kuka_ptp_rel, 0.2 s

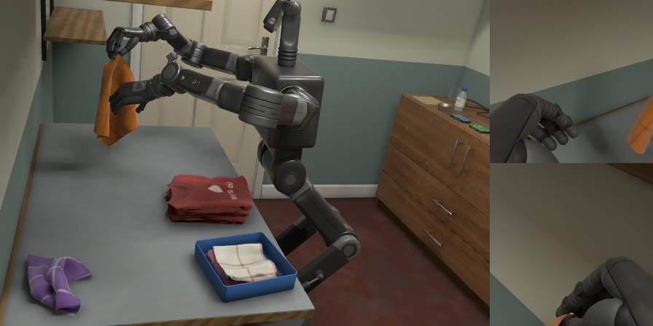R joints 87 52 -58 110 60 -49 38, 565 -132 367, 50 36 -79, 71 34 61, 0, tips 14 42 125, 23 51 126, 3 49 126, -12 47 121, -28 49 109. L joints 118 53 -107 114 72 -37 81, 522 98 270, 11 -56 -82, -98 6 -17, 44, tips 15 -17 124, 21 -76 126, 4 -77 125, -12 -77 122, -28 -79 110. Torso joints 274. Base. Camera 586 1617 784, -26 -88 -40, -96 23 13

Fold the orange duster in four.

R: PTP_REL {A1 -0.46, A2 0.83, A3 0.43, A4 -0.07, A5 0.83, A6 2.57, A7 -2.23}
R: GRIP(0.2)
L: PTP_REL {A1 -4.33, A2 1.17, A3 -0.15, A4 -0.25, A5 -2.52, A6 5.80, A7 5.12}
L: GRIP(44.1)
